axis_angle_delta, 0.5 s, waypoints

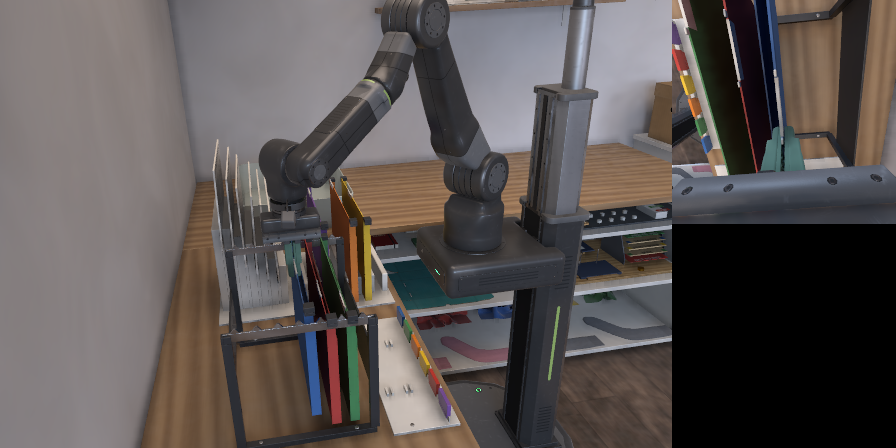R 533 228 258, 0 0 -100, 100 0 0, 2. Base. Camera 592 1194 766, -14 -91 -40, -98 17 -5

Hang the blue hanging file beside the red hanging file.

position: -0.1 -0.1 -2.8; gripper: 2.0
base: 0.0 0.0 0.0
